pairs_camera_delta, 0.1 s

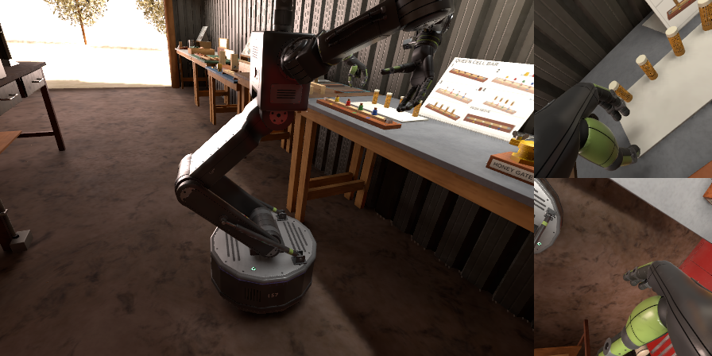R 363 -253 804, -84 53 -10, 51 84 20, 96, tips 15 -12 123, 21 106 124, 4 106 125, -13 107 122, -28 104 102. L 463 -484 1445, 3 89 46, -97 14 -21, 44, tips 15 -18 124, 24 -76 125, 6 -77 125, -10 -40 66, -21 -39 59. Base. Camera 1132, 5 -89 -45

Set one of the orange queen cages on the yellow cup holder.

R: position x=+0 y=+0 z=+0 | L: position x=+46 y=-11 z=+12 rotation rx=+0.4 ry=-3.2 rz=-1.4 grip=-3 thumb thumb_x=+0 thumb_y=-2 thumb_z=+0 index index_x=+0 index_y=+2 index_z=+0 middle middle_x=+0 middle_y=+3 middle_z=+0 ring ring_x=+0 ring_y=+0 ring_z=+0 little little_x=+0 little_y=+1 little_z=+0 | base forward=+0 left=+0 turn_left=+0.0
